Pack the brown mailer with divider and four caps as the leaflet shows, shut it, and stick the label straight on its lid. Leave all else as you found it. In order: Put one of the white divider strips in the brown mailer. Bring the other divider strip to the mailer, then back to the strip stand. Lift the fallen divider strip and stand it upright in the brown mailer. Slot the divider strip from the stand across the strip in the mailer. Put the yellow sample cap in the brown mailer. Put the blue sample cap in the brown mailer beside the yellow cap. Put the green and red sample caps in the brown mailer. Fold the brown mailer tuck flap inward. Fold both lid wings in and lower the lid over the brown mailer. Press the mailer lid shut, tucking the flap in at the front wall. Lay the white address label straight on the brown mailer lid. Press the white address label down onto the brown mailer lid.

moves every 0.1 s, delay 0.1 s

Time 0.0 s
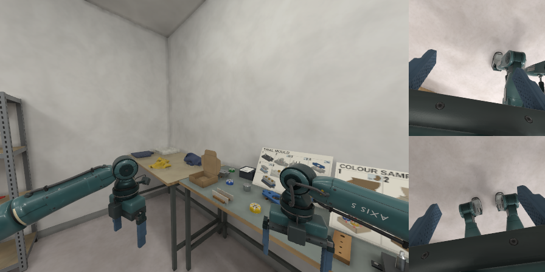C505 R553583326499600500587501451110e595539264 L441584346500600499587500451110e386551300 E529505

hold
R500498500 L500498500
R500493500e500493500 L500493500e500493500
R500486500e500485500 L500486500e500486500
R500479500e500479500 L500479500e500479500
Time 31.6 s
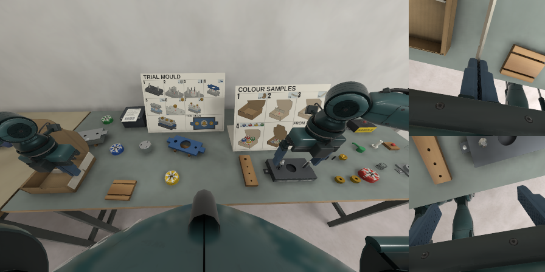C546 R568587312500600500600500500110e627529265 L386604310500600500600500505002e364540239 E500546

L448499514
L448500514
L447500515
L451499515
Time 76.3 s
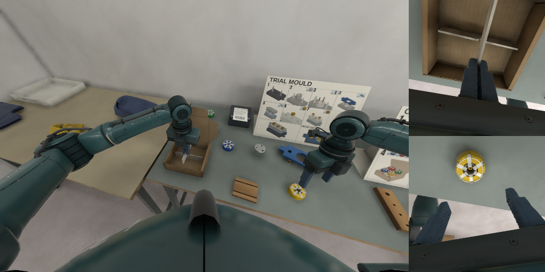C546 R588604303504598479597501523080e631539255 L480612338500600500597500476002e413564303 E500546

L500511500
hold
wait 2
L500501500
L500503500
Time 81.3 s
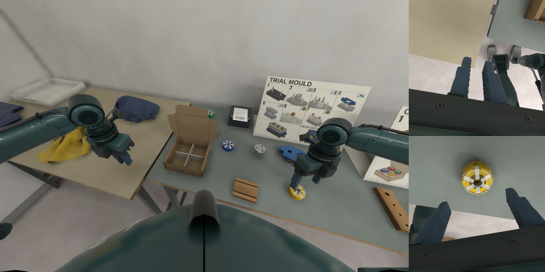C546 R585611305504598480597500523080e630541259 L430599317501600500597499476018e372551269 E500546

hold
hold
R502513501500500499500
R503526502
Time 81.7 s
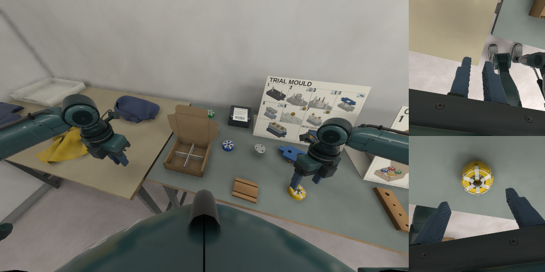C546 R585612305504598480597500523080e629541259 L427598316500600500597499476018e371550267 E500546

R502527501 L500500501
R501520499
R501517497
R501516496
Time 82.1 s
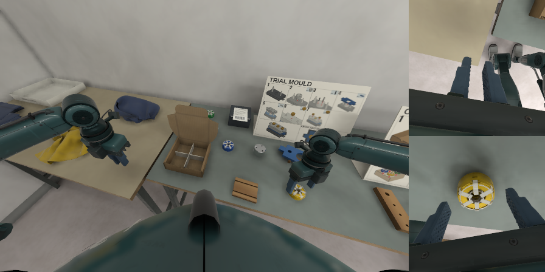C546 R586622305505598480597500523080e629544261 L427598317500600500597500476018e371550267 E500546

R501511497 L500500500
hold
hold
R500499500500500500496
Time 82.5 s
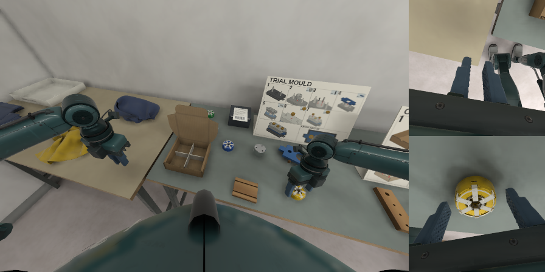C546 R586626305505598480597500523080e628545261 L427598317500600500597500476018e371550267 E500546

hold
R500500500500500500496
hold
R500500500500500500496
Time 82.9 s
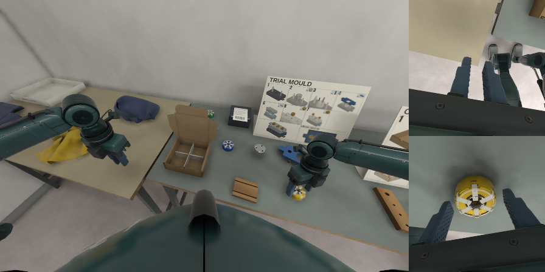C546 R587626305505598480597500523072e628545261 L427598316500600500597500476018e371550267 E500546

hold
R499500500500500500496
hold
R500500500500500500496
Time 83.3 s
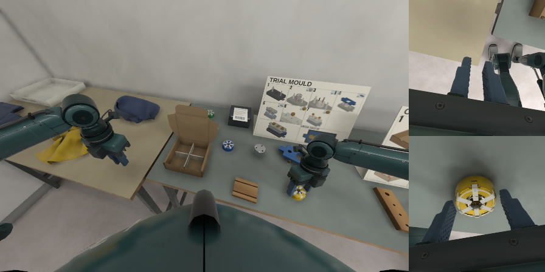C546 R586626305505598480597500523064e628545261 L427598316500600500597500476018e371550267 E500546

hold
R500500500500500500496
hold
R500500500500500500496
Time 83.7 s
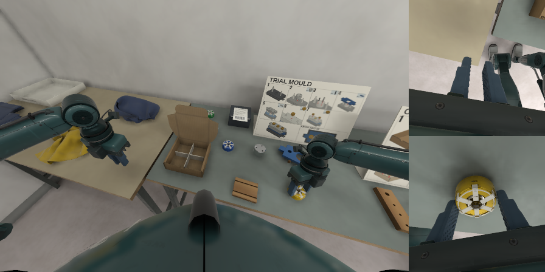C546 R586626305505598480597500523055e628545261 L427598316500600500597500476018e371550267 E500546

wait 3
R500486500500500500496
R500472501
R498468502
R494472502
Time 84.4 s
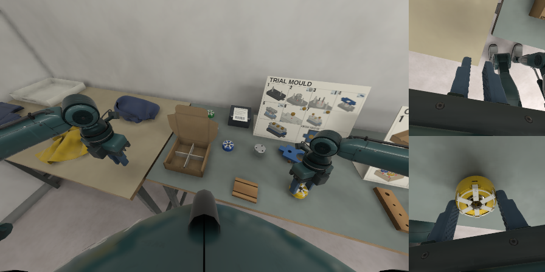C546 R586620305505598480597499523054e629543260 L427598316500600500597500476018e371550267 E500546

R480479506499496500500
R464487511500492500500e489503530
R454494514500491500500e482506541
R450497514500490500500e477505545
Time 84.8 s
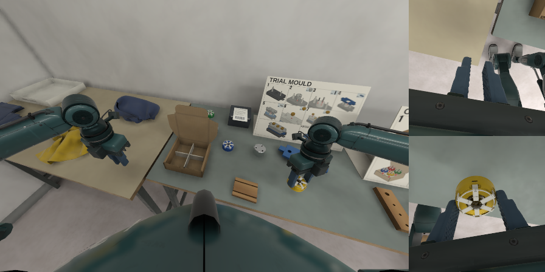C546 R578611307506598480596500528054e627543266 L427598317500600500597500476018e371550267 E500546

R448497515500490501500e471508546
R449497516500490501500e467509544
R449498515500490501500e465507541
R450498515500490500500e462504539
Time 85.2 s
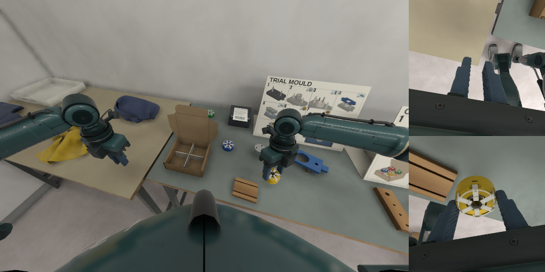C546 R556609313509598481591500542054e615546285 L427598317500600500597500476018e371550267 E500546

R448498515500492500500
R448499515501494501500
R448499515
R448499515
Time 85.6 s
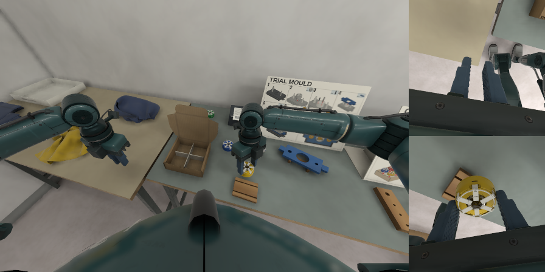C546 R534608319511598482585500553054e598548300 L427598316500600500597500476018e371550267 E500546

R448500515500500500500
R448501515
R449500515e450500514
R449500515e448496511
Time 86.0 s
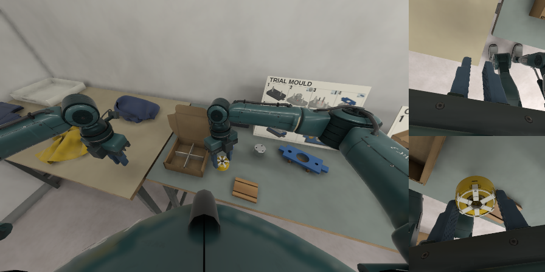C546 R512608326511598481585501553054e577550310 L427598316500600500597500476018e371550267 E500546

R449500516
R452500514
R469500509
hold
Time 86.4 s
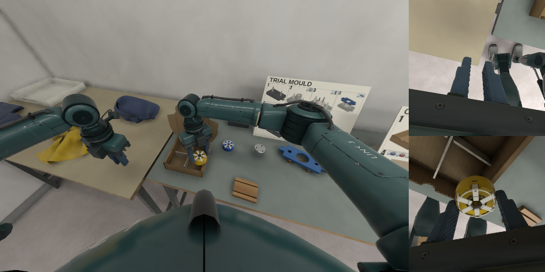C546 R490608331511598481585501553054e554549313 L427598316500600500597500476018e371550267 E500546

hold
hold
hold
hold
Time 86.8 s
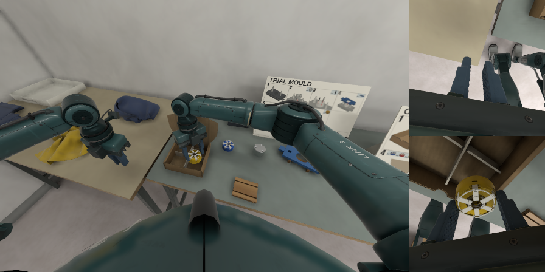C546 R487608332511598482585501553054e551549313 L427598316500600500597500476018e371550267 E500546

R494509501501499500500
R489517502501498499500
R491520502
R496518501
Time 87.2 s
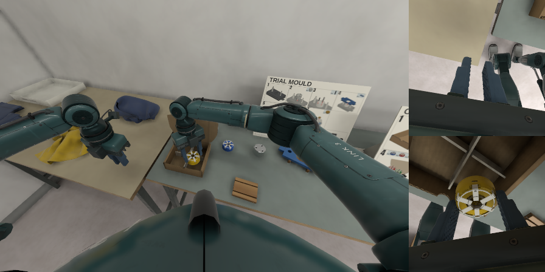C546 R485612333511598483584500555054e548551312 L427598316500600500597500476018e371550267 E500546

R500516500
R500512500
R501509500
hold
